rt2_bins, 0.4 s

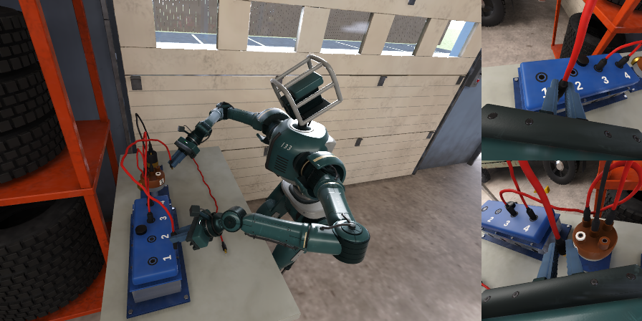R 545 -148 202, 73 42 -54, 49 -87 -1, 15. L 578 264 204, 76 -36 -54, -42 -91 0, 13. Base. Camera 603 813 839, -31 -78 -54, -95 31 8

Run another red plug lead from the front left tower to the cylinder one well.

0 134 128 128 128 128 128 255 134 129 129 127 127 128 254 128 128 128
